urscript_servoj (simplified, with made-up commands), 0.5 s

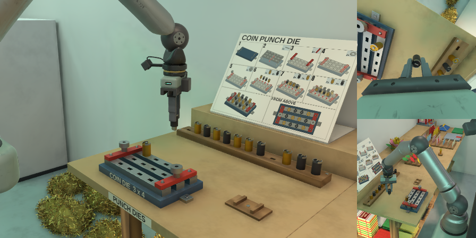R joints 8 35 -12 99 9 47 36, 553 -154 115, 1 0 -100, 87 49 1, 22. Torso joints 474. Base. Camera -116 -861 405, 67 69 -29, 72 -69 1
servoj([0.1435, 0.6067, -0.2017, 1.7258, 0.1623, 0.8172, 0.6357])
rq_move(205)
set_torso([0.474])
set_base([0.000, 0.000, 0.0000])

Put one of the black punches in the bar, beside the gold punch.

servoj([0.2895, 0.4730, -0.2197, 1.9987, 0.1632, 0.6822, 0.4445])
rq_move(255)
